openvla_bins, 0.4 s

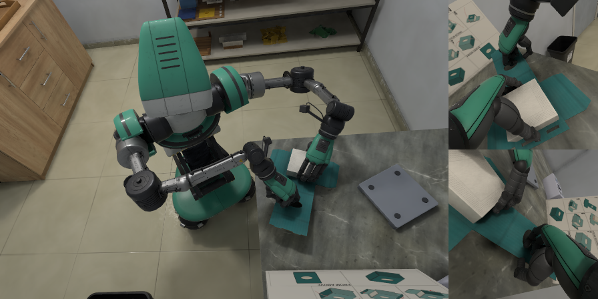R 187 172 831, 0 75 66, 93 24 -28, 12, tips 17 28 107, 18 66 108, 6 44 67, -10 42 60, -22 41 54. L 283 53 892, -10 50 86, 40 -77 49, 96, tips 16 12 123, 21 -100 125, 4 -99 125, -13 -97 122, -28 -101 104. Base. Camera 834, -12 -54 -83

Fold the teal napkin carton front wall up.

128 128 128 128 128 128 45 128 123 129 128 133 129 128 128 128 128 128 128 128 128 128 128 128 128 128 128 128 255 128 132 127 128 125 128 128 126 128 128 124 128 128 126 127 128 128 128
